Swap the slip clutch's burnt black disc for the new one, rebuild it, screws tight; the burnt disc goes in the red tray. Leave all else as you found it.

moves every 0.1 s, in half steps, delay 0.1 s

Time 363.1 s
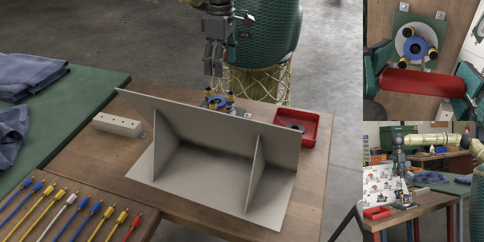C538 R523607450501600500469500405081e453560547

R487500489500400500500
R487498491500400500500
R487498491500404500500
R489498491500410500500
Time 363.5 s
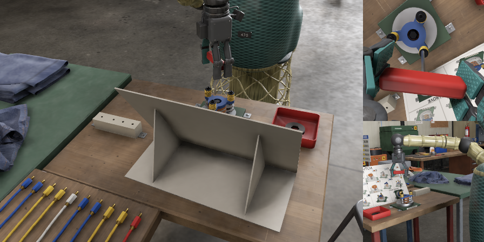C538 R520607448500600500544500410081e451566544

R492502492500424500500
R492504494501442502500
R497510497500468500500
R500518500500486500500
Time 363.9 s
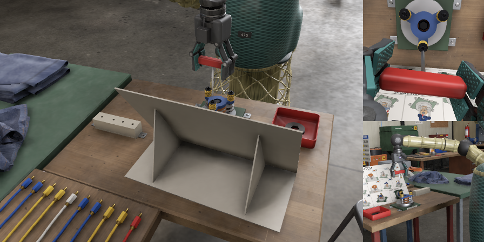C538 R518607446500600500582500443081e450570543

R500514500
hold
hold
hold
